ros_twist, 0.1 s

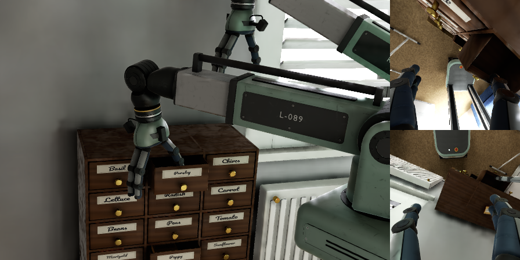R 558 13 1219, 0 0 -100, 0 100 0, 126, tips 0 -75 146, 12 74 147, -12 74 147. L 530 292 993, -7 -16 -99, 8 -99 15, 126, tips 0 75 145, 12 -74 147, -12 -74 147. Camera -309 994 1471, 68 -66 -31, -68 -73 5

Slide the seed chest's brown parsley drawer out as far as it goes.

right_twist: {linear: {x: 0.000, y: 0.000, z: 0.000}, angular: {x: 0.00, y: 0.00, z: 0.00}}
right_gripper: {position: 0.126}
right_thumb: {thumb_x: 0.000, thumb_y: 0.000, thumb_z: 0.000}
right_index: {index_x: 0.000, index_y: 0.000, index_z: 0.000}
right_middle: {middle_x: 0.000, middle_y: 0.000, middle_z: 0.000}
left_twist: {linear: {x: -0.177, y: 0.085, z: 0.002}, angular: {x: 0.00, y: 0.00, z: 0.00}}
left_gripper: {position: 0.126}
left_thumb: {thumb_x: 0.000, thumb_y: 0.000, thumb_z: 0.000}
left_index: {index_x: 0.000, index_y: 0.000, index_z: 0.000}
left_middle: {middle_x: 0.000, middle_y: 0.000, middle_z: 0.000}
